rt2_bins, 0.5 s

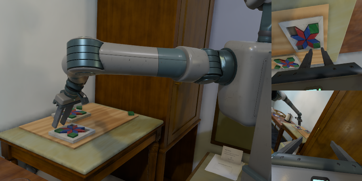R 457 -269 304, 35 93 -7, 88 -30 37, 128. L 423 726 62, 32 29 -90, -67 74 0, 38. Base. Camera -722 767 509, 92 -32 -24, -31 -95 6

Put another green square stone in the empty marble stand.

0 129 128 128 128 128 128 0 213 98 136 129 128 170 163 128 128 128
